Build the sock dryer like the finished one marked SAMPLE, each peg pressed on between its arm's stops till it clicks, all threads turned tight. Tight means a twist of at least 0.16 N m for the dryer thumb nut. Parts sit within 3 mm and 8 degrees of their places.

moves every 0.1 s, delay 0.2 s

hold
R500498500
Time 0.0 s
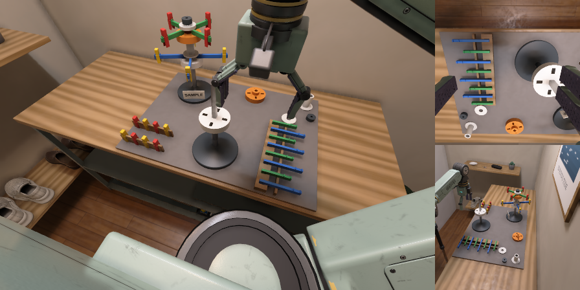C554 R520556314500600500406500533120e585529260

R500493500e500493500
R500490500e500489500
R500491500e500490500
hold
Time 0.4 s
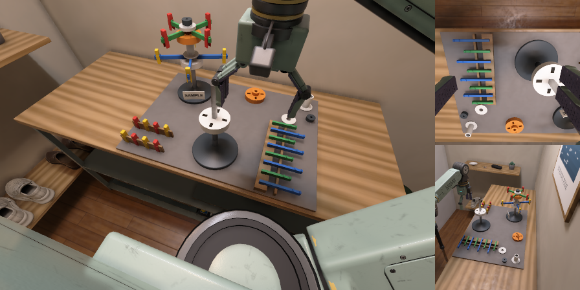C554 R520556314500600500406500533120e585528260

R500500500
hold
hold
hold
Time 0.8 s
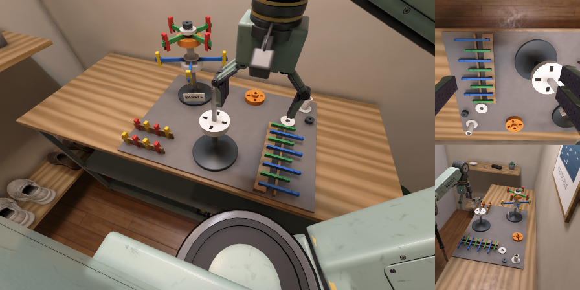C554 R520556314500600500406500533120e585528260

B500501497
B499505489
B498511476
B498518462
B498523450
B498528439
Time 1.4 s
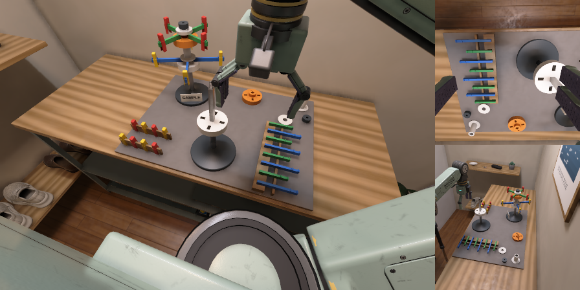C554 R520556314500600500406500533120e585528259

B497531431
B497534426
B497535422
B497536421
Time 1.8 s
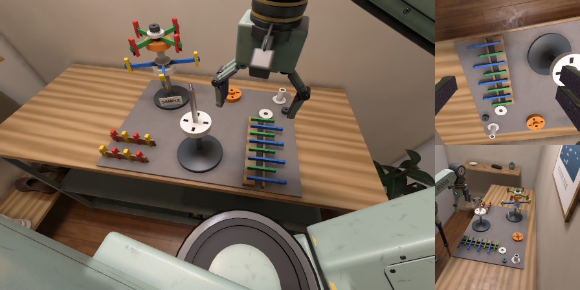C554 R520556314500600500406500533120e585529260

B497534424
B497533427
B497530434
B498526443
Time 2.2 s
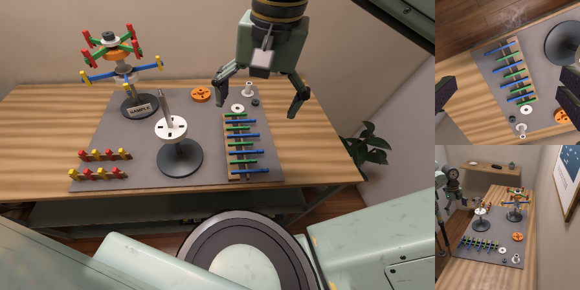C554 R520556314500600500406500533120e585529258

B498521452
B498515466
B499510478
hold
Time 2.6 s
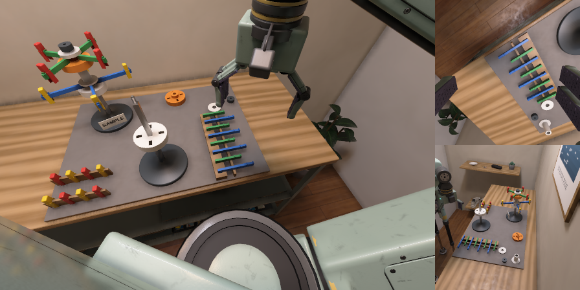C554 R520556314500600500406500533120e585529260

hold
hold
hold
hold
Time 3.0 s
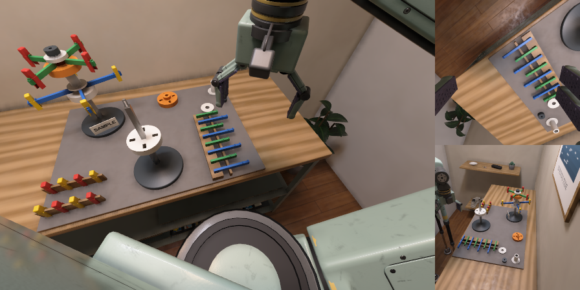C554 R520556313500600500406500533120e585528260

hold
R500501500500501500460
R499503501500509500460
R497507503500518500460
R496512505500530500460e496492495
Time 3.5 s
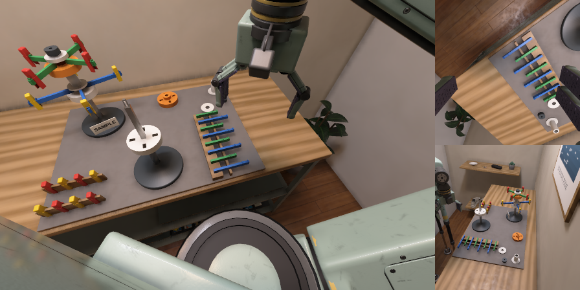C554 R520556314500600500406500534120e585528260

R495515507500538500460e499499503
R494518508500544500460e501504508
R493518508500546500460e501505510
R493518508500547500460e501505510
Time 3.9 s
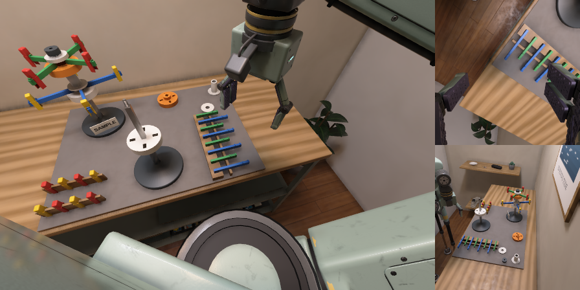C554 R518561316500600500430500571088e584526260

R493518508501546500460e503509514
R493519508501546500460e504513516
R493518507500546500468e504513516
R493518508500546500500e501506511
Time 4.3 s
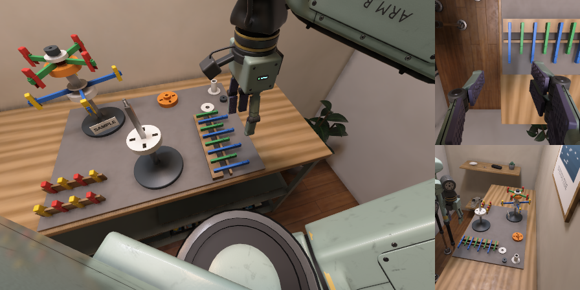C554 R516568319500600500480500598056e584528264

R493518508501546500500e500504510
R494518507501546500500e501507511
R494518508500547501500e501512514
R493518508500547501500e499508513
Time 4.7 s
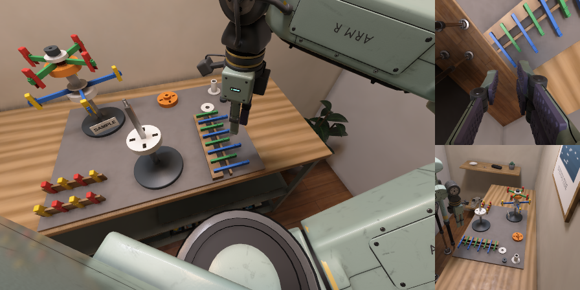C554 R513575322501600500543500590024e584531269

R493518508500547500500e499508513
R493518507500546500500e499509514
R494518508500546500500e500511514
R494518508501546500500e499507511
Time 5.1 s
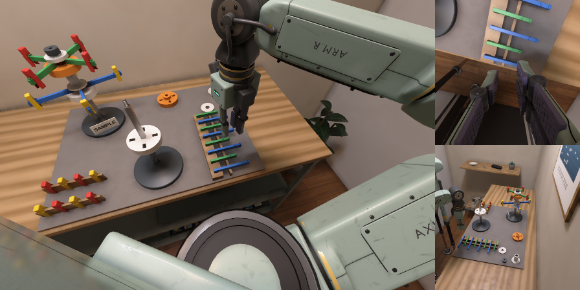C554 R510583325500600500589500545024e584535275

R493518508501547500500e498509513
R493518508500546500500e497504511
R493518508500546500500e497507513
R493518507500547500500e496502510
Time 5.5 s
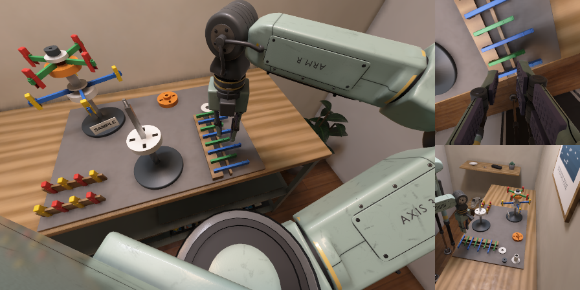C554 R508590328500600500598500482024e584538280

R494518507500546500500e498510512
R494519507500546500500e496505511
R494520508501542500500e497508511
R496521505501530500500e500514510
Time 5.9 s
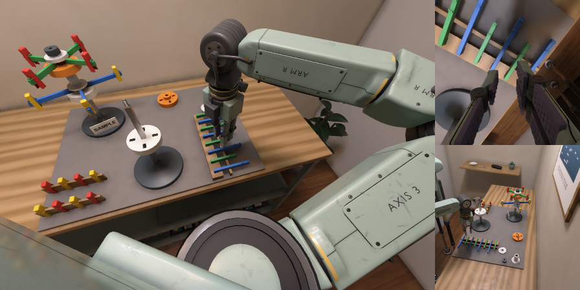C554 R505599332500600499561500421024e582542286

R497522502500517500500e502518509
R499515501500506500500
hold
hold
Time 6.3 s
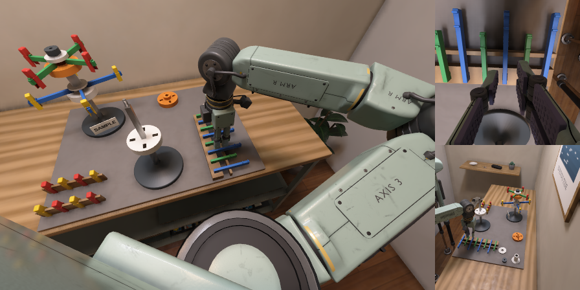C554 R503607333500600500530500404024e582546289

hold
R500509501500501500500
R500517502
R499523502
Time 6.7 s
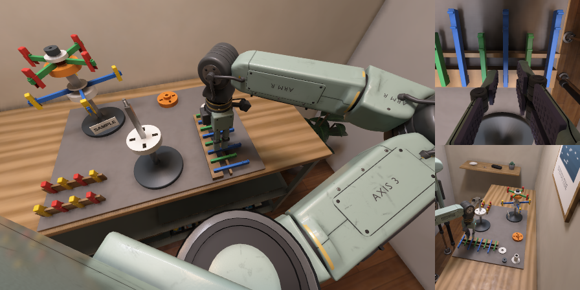C554 R503608334500600500528500404024e582547290

R499522501
R500517500
R500511500
hold
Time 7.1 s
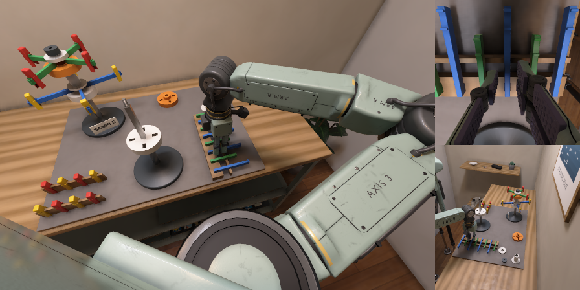C554 R503616334500600500527500404024e582549291

hold
R500500500
R500500500500500500476
hold
hold
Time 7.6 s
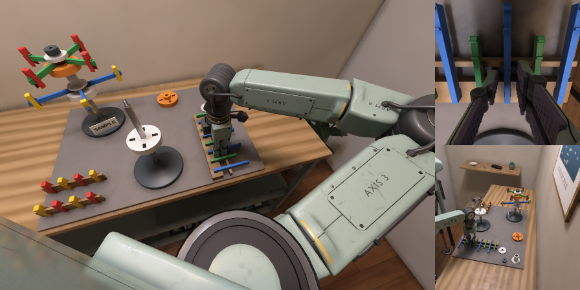C554 R503619334500600500528500404024e582550292

hold
hold
hold
hold
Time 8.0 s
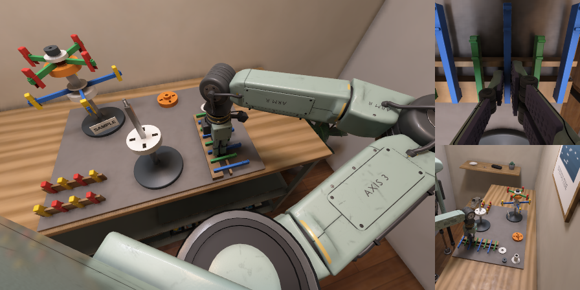C554 R503619334500600500528500404008e582550292

hold
hold
hold
hold
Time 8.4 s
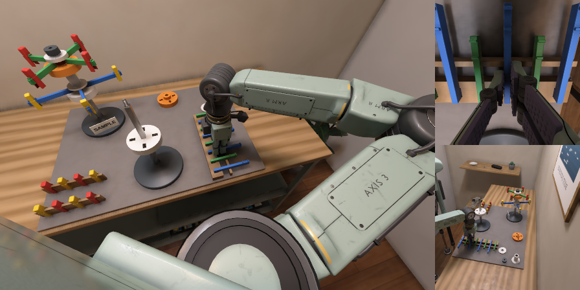C554 R503619334500600500528500404007e582550292

hold
R500490500
R500479500
R496469499
R490465497e495486502
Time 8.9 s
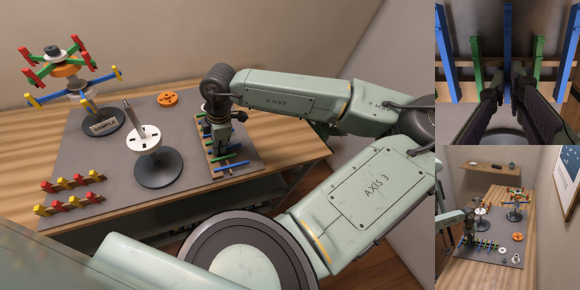C554 R503618334500600500528500404007e582550291

R480461495
R472458493
R468458492
R466457492
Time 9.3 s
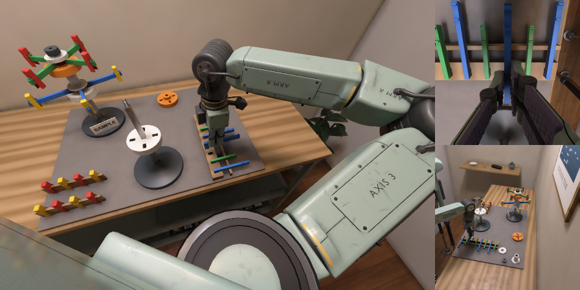C554 R499604333500600500528500404007e579544292

R465457492e474485521
R464459491e473493526
R461465491e469490525
R460474490
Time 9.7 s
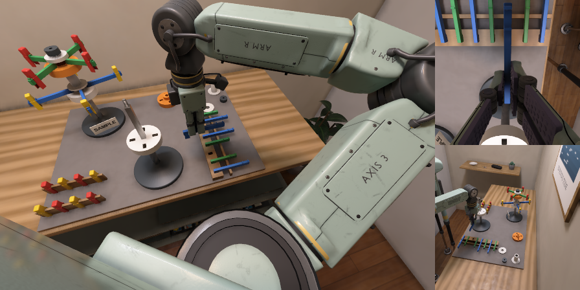C554 R485586330500600500528500404007e570534299

R466490492
R478505495
R490509498500500501500
hold
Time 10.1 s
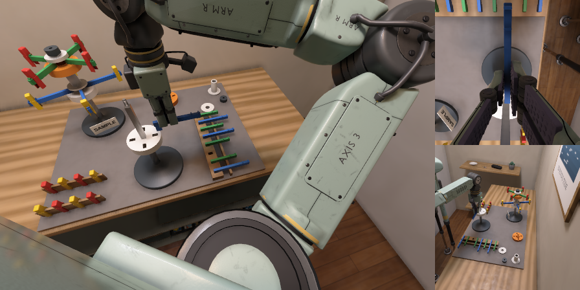C554 R469576326501600500528500404007e556528308

hold
hold
hold
R500501501
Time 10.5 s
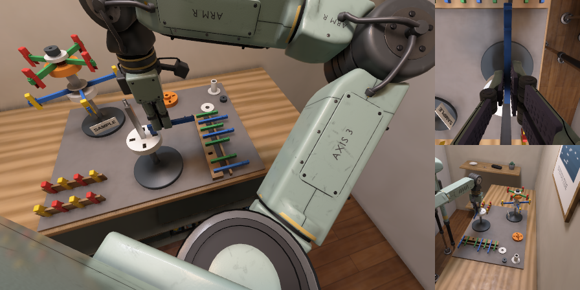C554 R467577326500600500528500404007e555528308

R500502501
R500504501
R500505501
R500506500
R500506500
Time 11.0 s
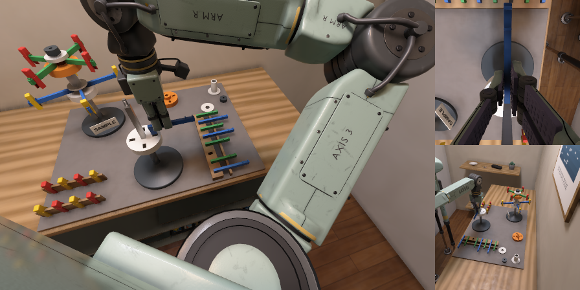C554 R467579326500600500528500404007e555528309

R500506500
R500506500
R500506500e500508505
R500506500e500512508
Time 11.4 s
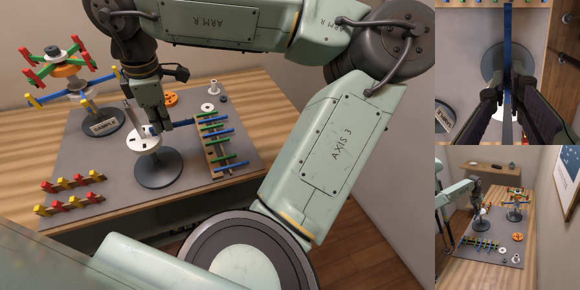C554 R467581326500600500528500404007e556529309

R500506500e500514509
R500505500e500513508
R500503500
hold
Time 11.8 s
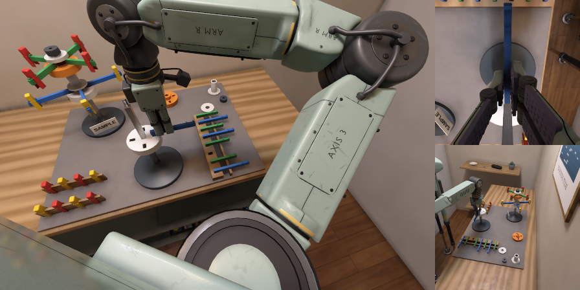C554 R467584326500600500528500404007e556534312

hold
R500500500500500500517
hold
hold
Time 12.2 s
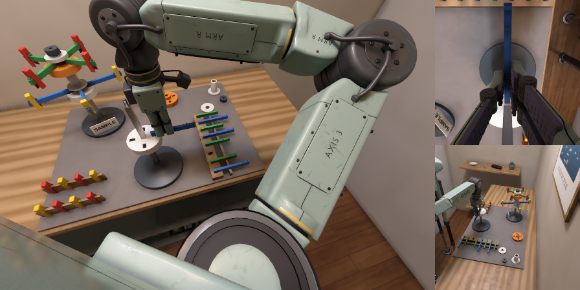C554 R467584326500600500528500404007e556535313

hold
hold
hold
hold
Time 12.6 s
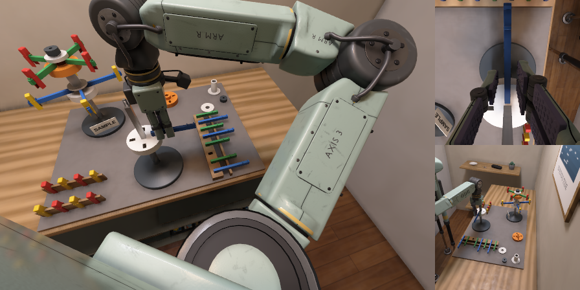C554 R467584326500600500528500404024e556535313

hold
R500490500
R502480502
R513479511
R526487522
R537495531e522515491
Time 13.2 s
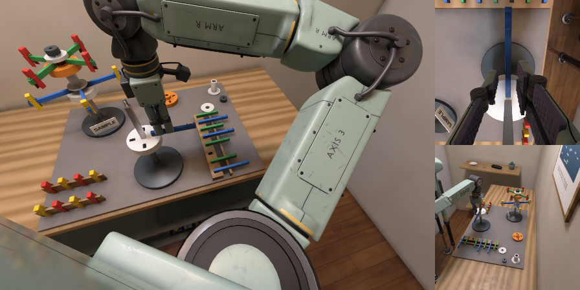C554 R468579327500600500528500404024e556533312

R540503533
R539514532
R537524531
R530535525
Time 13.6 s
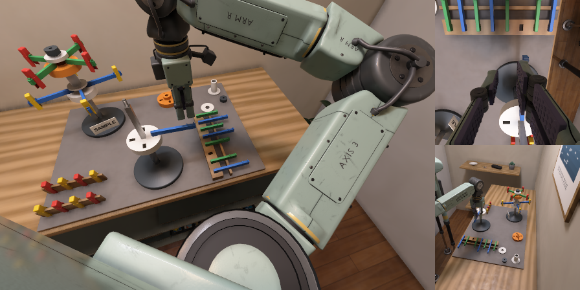C554 R485579340499600500528500404024e566540307

R524544520e515528497
R519548516
R515547513
R510539508
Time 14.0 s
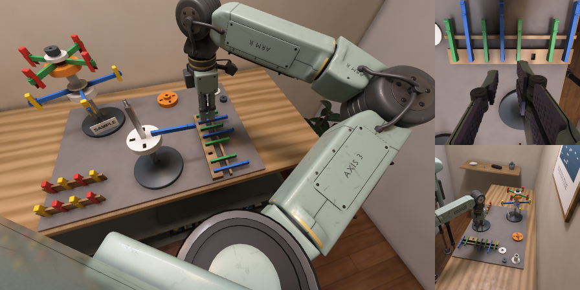C554 R494593348500600500528500404024e571547305

R504528503
R501515501
R500505500
hold
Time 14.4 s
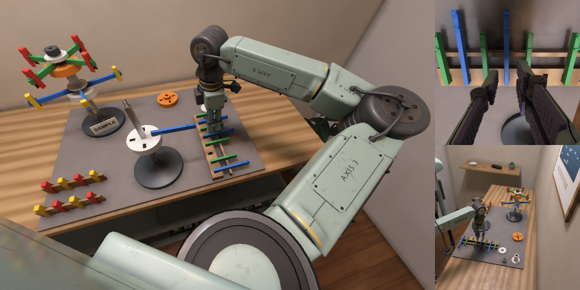C554 R498608351500600500528500404024e575557304

hold
R500508501500499500500
R500518501
R500524500
R499523500
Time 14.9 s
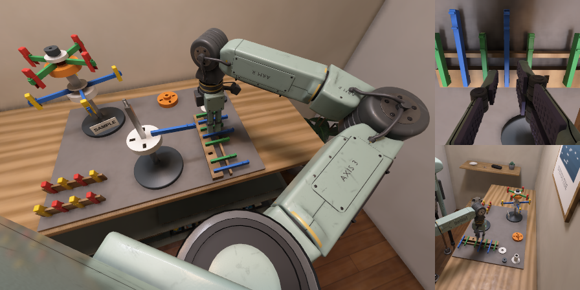C554 R498609352500600500528500404024e575557305

R500517500e500512502
R500511500
R500505500
hold
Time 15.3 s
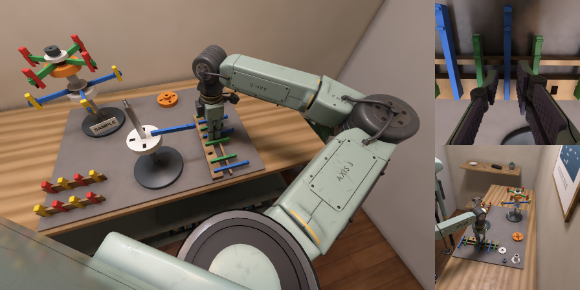C554 R498618352500600500529500404024e575562305

hold
R500500500500500500476
hold
hold
hold
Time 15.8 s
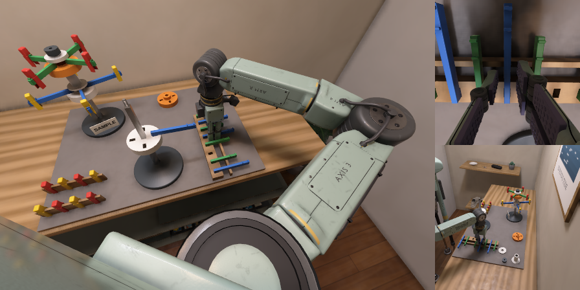C554 R498619352500600500529500404024e575563305

hold
hold
hold
hold
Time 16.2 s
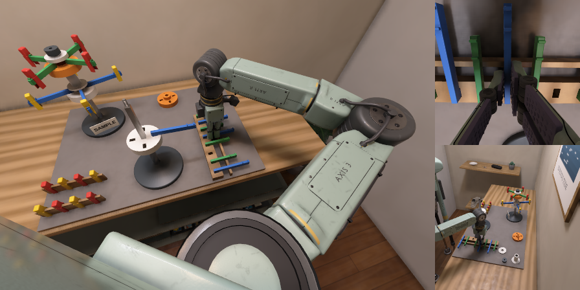C554 R498619352500600500529500404008e575563305

hold
hold
hold
hold
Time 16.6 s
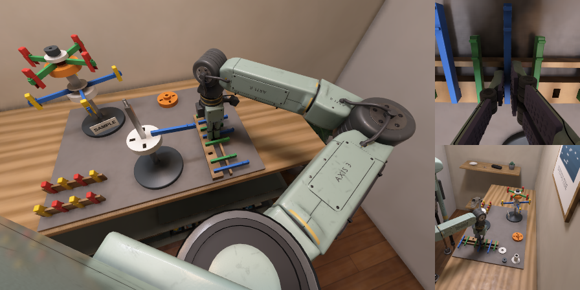C554 R498619352500600500529500404007e575563305

R500490500
R499479500500499500500
R495469498500495500500
R488466496500489500500
R477465493500477500500
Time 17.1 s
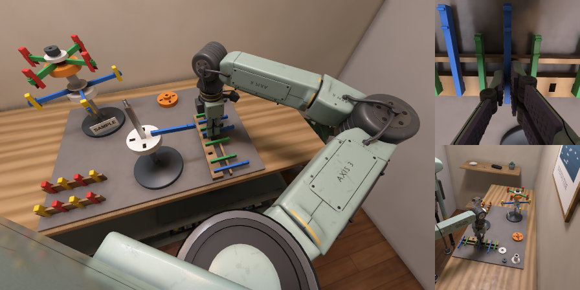C554 R497612351500600500531500405007e575559305

R467464489499467500500
R462464487499462500500e473473517
R462464487500462500500e471472516
R461463487500461500500
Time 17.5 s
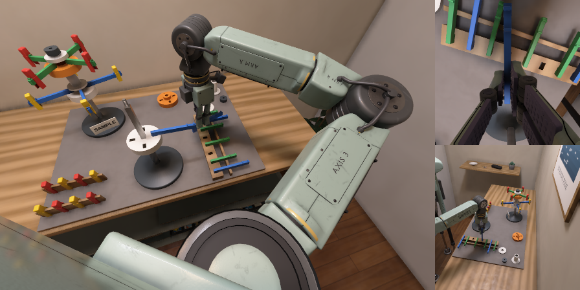C554 R487599348500600500561500421007e569554309

R461465487500461500500
R460466487500461500500
R458468486500460500500
R455475485500460501500
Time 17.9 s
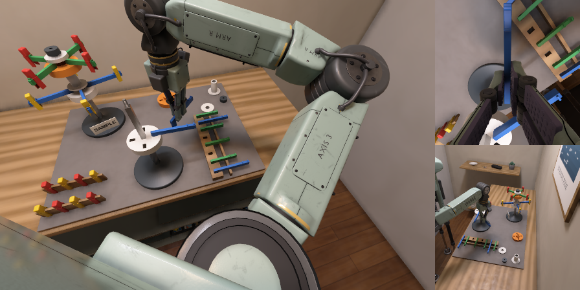C554 R469583342500600500596500471007e553544318

R455484485500462501500
R465498488500471501500e470498512
R477508492500482501500e484495504
R490509496500492501500e496495499
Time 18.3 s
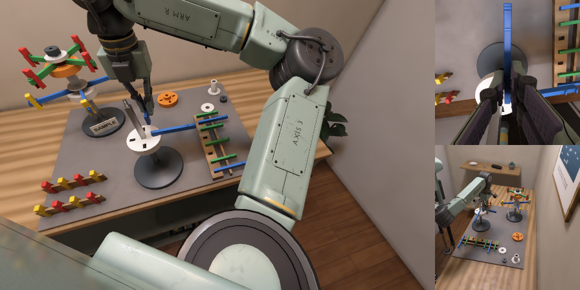C554 R454575337500600500598500518007e541542324

hold
hold
R500500501500500500500
hold
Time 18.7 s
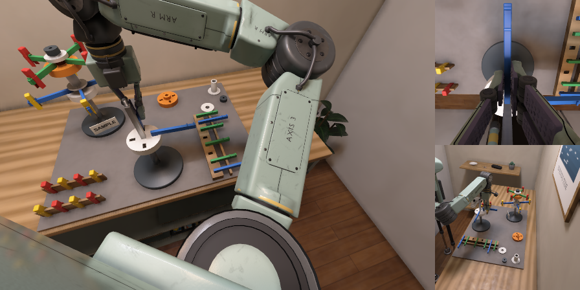C554 R450577336499600500596501528007e537540325

R500501500
R501501500
R501502501
R500504501
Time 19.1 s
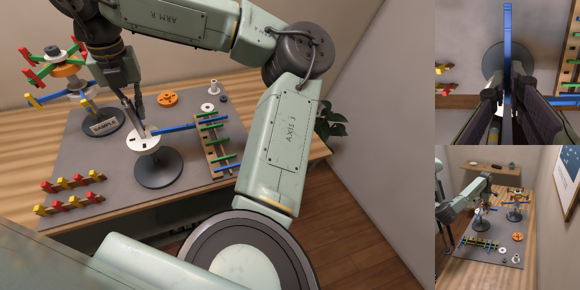C554 R450578336499600500596501529007e537540325

R500506500
R500506500
R500506500
R500505500
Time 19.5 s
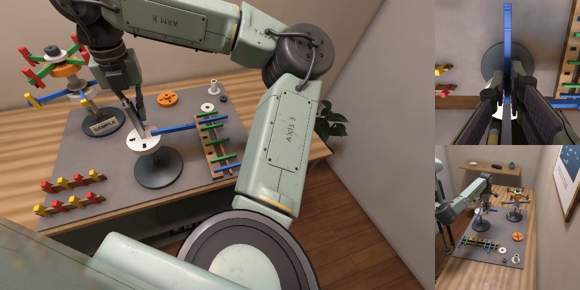C554 R450580336499600500596501528007e537541326

R500507500501500500500
R500506500
R500506500
R500506501
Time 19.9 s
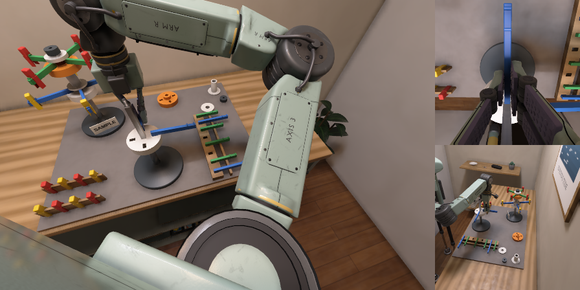C554 R450582336499600501596500528007e538542326

R500506501
hold
hold
hold
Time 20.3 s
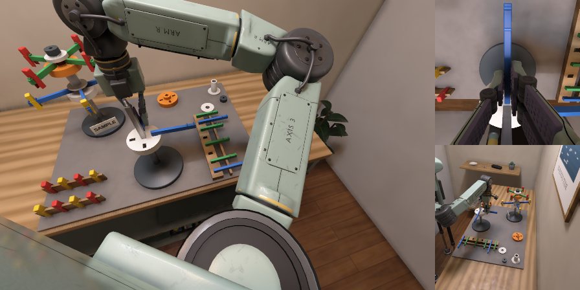C554 R450584336499600500596501528007e538543326

R500501500501500500517
hold
hold
R500500500500500500500
